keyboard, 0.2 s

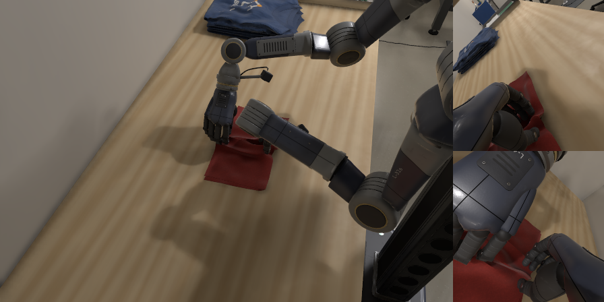R -20 749 699, -1 100 0, -32 0 -95, 21, tips 15 29 124, 21 65 125, 4 65 125, -13 64 121, -28 65 109. L 99 750 660, 0 100 0, -32 0 -95, 20, tips 15 -29 124, 21 -65 125, 4 -64 125, -12 -62 121, -28 -65 109. Base. Camera 778, -2 76 65, 100 3 0

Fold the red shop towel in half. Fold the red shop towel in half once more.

R> r1 L> w1 z2
